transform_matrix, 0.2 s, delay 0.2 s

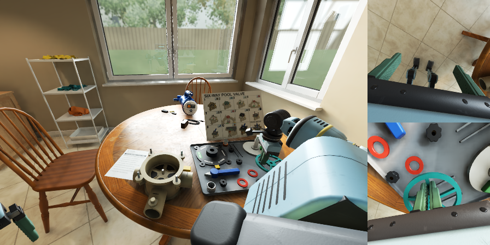R 165 -686 825, 1 -1 -100, 39 -92 1, 6. L 538 30 928, 0 0 -100, 0 -100 0, 110. Base. Head -56 27. Camera 187 -76 1270, 50 -74 -45, -83 -56 0
right matrix: 0.919 0.394 0.007 0.165 0.394 -0.919 -0.006 -0.686 0.004 0.008 -1.000 0.825; gripper: 0.006
left matrix: 1.000 0.001 0.000 0.538 0.001 -1.000 0.000 0.030 0.000 0.000 -1.000 0.928; gripper: 0.110
base: 0.000 0.000 0.000
head: -0.978 0.470

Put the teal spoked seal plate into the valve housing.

right matrix: 0.935 0.356 0.002 0.235 0.356 -0.935 -0.002 -0.626 0.001 0.003 -1.000 0.862; gripper: 0.000
head: -0.979 0.468
